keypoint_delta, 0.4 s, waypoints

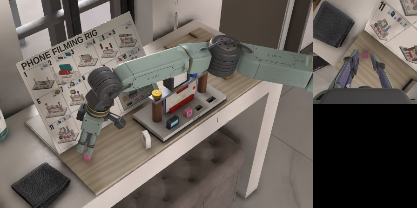R -204 957 873, -29 96 5, 17 0 99, 34. Base. Camera 1039, 0 68 74, 100 0 0

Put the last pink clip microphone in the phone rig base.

R500528500500501500500501500 B500500500
